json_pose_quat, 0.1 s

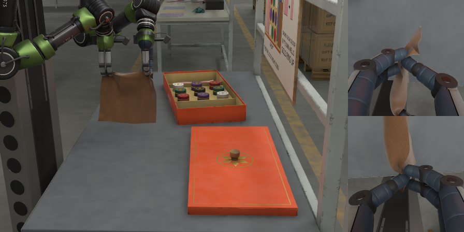R 229 7 1062, 0 1 -100, 29 -96 -1, 0, tips 0 -5 142, 12 6 144, -12 7 144. L 362 46 1063, 0 1 -100, 28 -96 0, 0, tips 0 2 144, 12 -6 147, -12 -12 143. Base. Camera 963 -1449 1480, -30 89 -34, 95 31 -2
{"right": {"position": [0.229, 0.007, 1.062], "rotation": [0.004, -0.989, -0.147, -0.001], "gripper": 0.000, "thumb": [0.000, -0.005, 0.142], "index": [0.012, 0.006, 0.144], "middle": [-0.012, 0.007, 0.144]}, "left": {"position": [0.362, 0.046, 1.063], "rotation": [0.003, -0.990, -0.142, -0.001], "gripper": 0.000, "thumb": [0.000, 0.002, 0.144], "index": [0.012, -0.006, 0.147], "middle": [-0.012, -0.012, 0.143]}, "base": [0.000, 0.000, 0.000]}

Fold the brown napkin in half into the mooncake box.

{"right": {"position": [0.228, 0.013, 1.062], "rotation": [0.000, -0.989, -0.147, -0.002], "thumb": [0.000, 0.010, 0.133], "index": [0.012, -0.006, 0.138], "middle": [-0.012, -0.004, 0.139]}, "left": {"position": [0.361, 0.053, 1.063], "rotation": [-0.001, -0.990, -0.143, -0.001], "thumb": [0.000, -0.020, 0.130], "index": [0.012, 0.017, 0.135], "middle": [-0.012, -0.004, 0.140]}, "base": [-0.008, 0.040, 0.000]}
